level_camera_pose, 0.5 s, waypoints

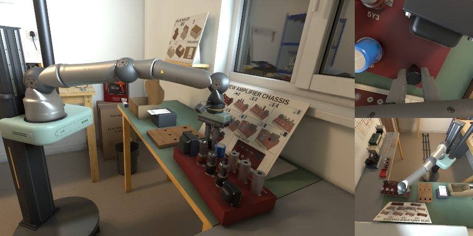R 149 327 694, -1 100 0, -73 0 68, 21. Base. Camera 411, 2 33 94, 100 -6 0
R537582423499600500427500568021 B500500500

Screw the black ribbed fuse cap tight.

R537582423499600500427500568036
